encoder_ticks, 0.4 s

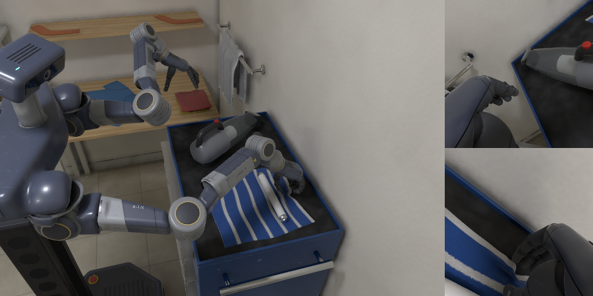R joints 10 86 -73 42 55 -66 33, 735 -100 995, 0 0 -100, 100 0 0, 31, tips 15 24 125, 21 69 126, 4 70 125, -13 70 122, -28 72 109. L joints -25 108 60 99 -76 -107 -70, 462 333 1178, 0 0 -100, -100 1 0, 96, tips 15 12 123, 21 -106 124, 4 -106 125, -13 -107 122, -28 -104 102. Torso joints 564. Base. Camera 324 -809 1826, 20 74 -64, 97 -25 0
2161,3023,1221,2526,2669,1294,2423,31,15,24,125,21,69,126,4,70,125,-13,70,122,-28,72,109,1766,3277,2733,3170,1186,835,1247,96,15,12,123,21,-106,124,4,-106,125,-13,-107,122,-28,-104,102,564,0,0,2048

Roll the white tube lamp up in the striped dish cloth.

2163,3014,1195,2526,2677,1316,2434,40,15,18,125,21,75,126,4,76,125,-13,76,122,-28,78,109,1766,3278,2733,3168,1185,834,1248,96,15,12,123,21,-106,124,4,-106,125,-13,-107,122,-28,-104,102,563,0,0,2048
